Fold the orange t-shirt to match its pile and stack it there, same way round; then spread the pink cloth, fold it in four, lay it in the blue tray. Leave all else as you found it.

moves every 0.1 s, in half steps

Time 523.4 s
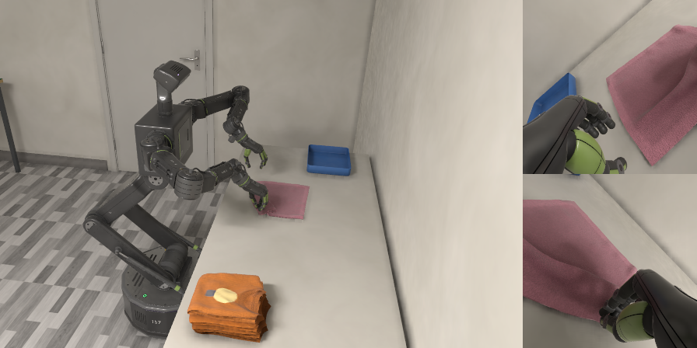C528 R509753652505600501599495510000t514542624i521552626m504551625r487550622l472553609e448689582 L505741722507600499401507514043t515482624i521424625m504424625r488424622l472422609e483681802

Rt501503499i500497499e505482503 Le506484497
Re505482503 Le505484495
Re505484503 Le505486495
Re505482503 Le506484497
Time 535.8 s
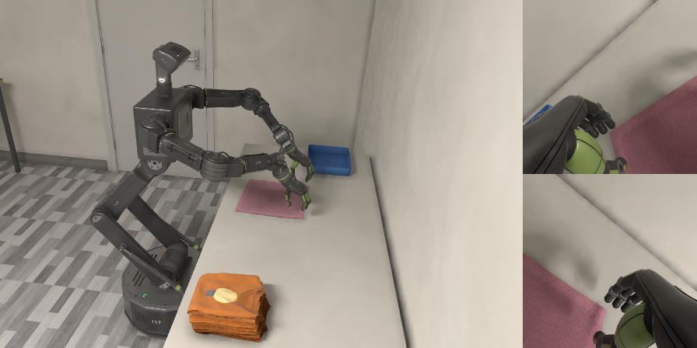C528 R551748647499600500598501483042t515518624i521576625m504576626r487576622l472578609e468682603 L560748706499600500402499517043t515482624i521424625m504424625r488424622l472422609e496676773

R548516493e524514539 L550516493
R526506496500500500500 L530508496
hold
R498496500
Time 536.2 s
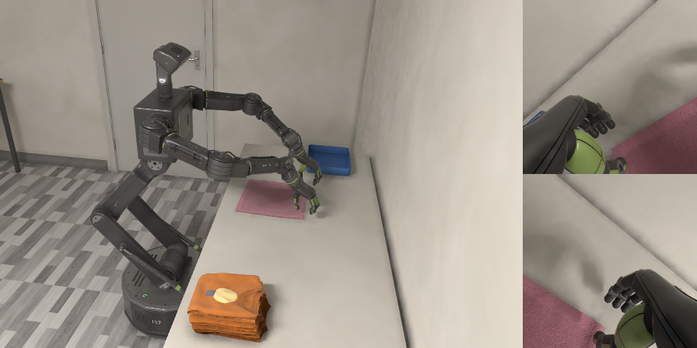C528 R558750646498600500598502483042t515518624i521576625m504576626r487576622l472578609e471683608 L568751705498600500402498517043t515482624i521424625m504424625r488424622l472422609e497679767

hold
hold
hold
R498500500
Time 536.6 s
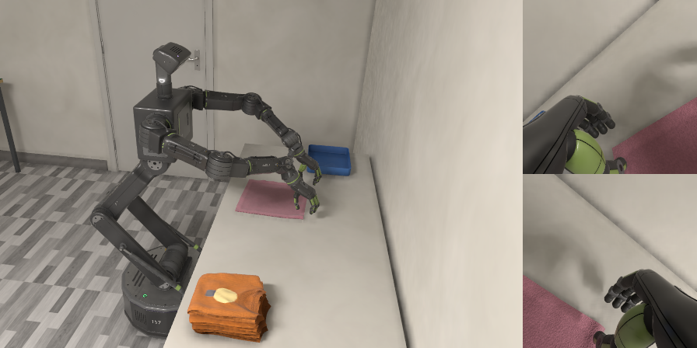C528 R558750646499600500598501483042t515518624i521576625m504576626r487576622l472578609e471684608 L567751705498600501401498517043t515482624i521424625m504424625r488424622l472422609e497679767

hold
L498498500
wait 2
R496504503 L498504500
R496508503 L498508500
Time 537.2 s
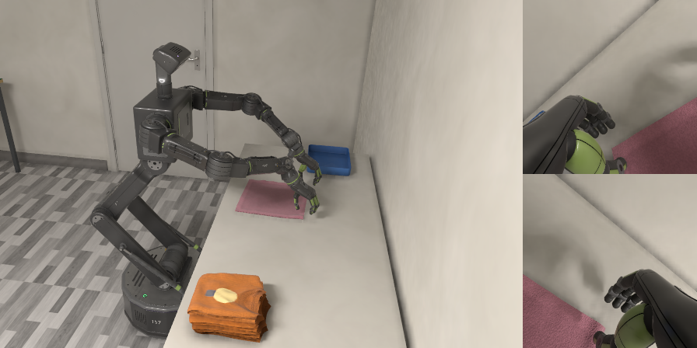C528 R558751646499600500598501483042t515518624i521576625m504576626r487576622l472578609e471684608 L568751705498600501401498517043t515482624i521424625m504424625r488424622l472422609e497679766

R496512503 L500510500
R496514503 L502512500
R495514505 L500514498500502500500
R495512505500502500500 L500514498
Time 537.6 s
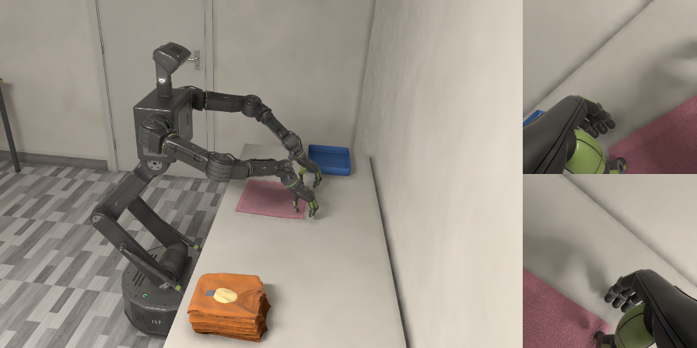C528 R557754646498600500598502482042t515518624i521576625m504576626r487576622l472578609e471686609 L568755705498600501402498518043t515482624i521424625m504424625r488424622l472422609e497681765

R495512505 L500510500
R496510503 L500508500
R496506501
L498500500
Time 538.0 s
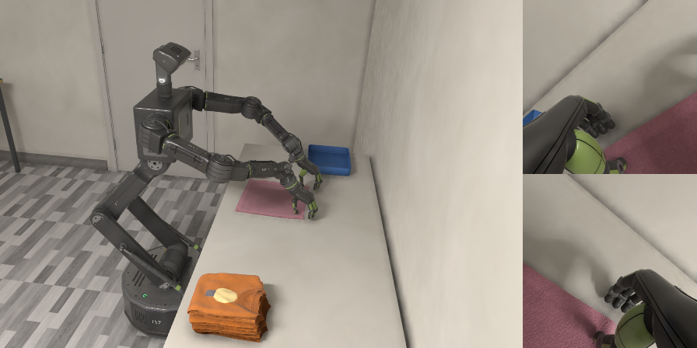C528 R557757647498600500598502482042t515518624i521576625m504576626r487576622l472578609e471687609 L569757705498600501402498518043t515482624i521424625m504424625r488424622l472422609e497683764

hold
R498496500
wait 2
R498496500
R498494500 L496496501
hold
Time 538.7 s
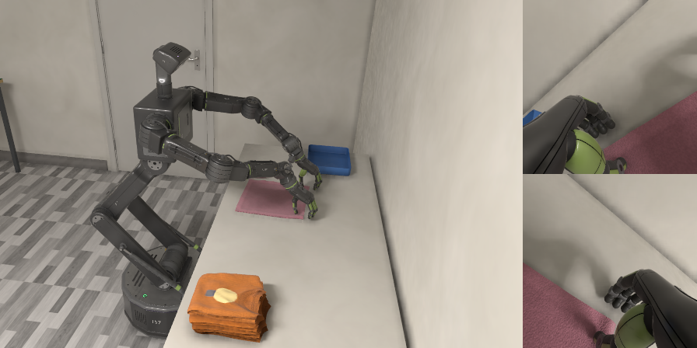C528 R557757647498600500598502482042t515518624i521576625m504576626r487576622l472578609e471687609 L568757705498600501402498518043t515482624i521424625m504424625r488424622l472422609e497683764

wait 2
R498500500 L498500502
R498502500 L498502502
R496504503 L498504500
R496504503 L498504500
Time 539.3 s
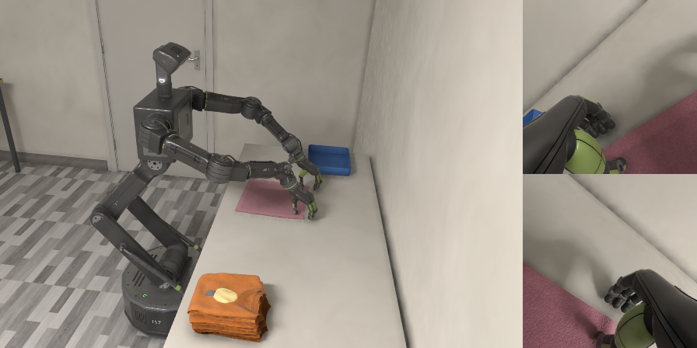C528 R557757647498600500598502482042t515518624i521576625m504576626r487576622l472578609e471688609 L568757705498600501402498518043t515482624i521424625m504424625r488424622l472422609e497683764

R498504500 L496506501
R498504500 L496506501
R498504500
R500506500 L498506500
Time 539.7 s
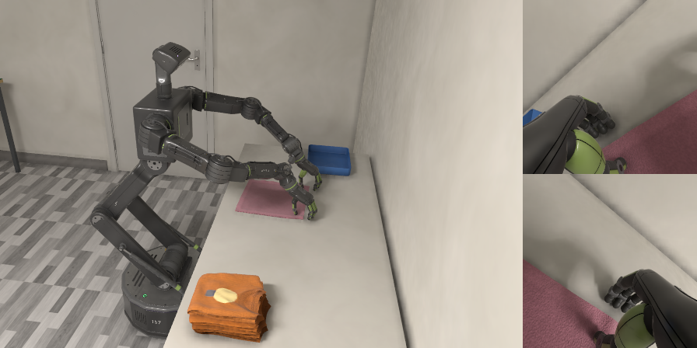C528 R557758647498600500598502482042t515518624i521576625m504576626r487576622l472578609e471688610 L568758705498600501402498518043t515482624i521424625m504424625r488424622l472422609e497684764

hold
Rt501500501 Lt500500501
hold
R496506501 L496508501
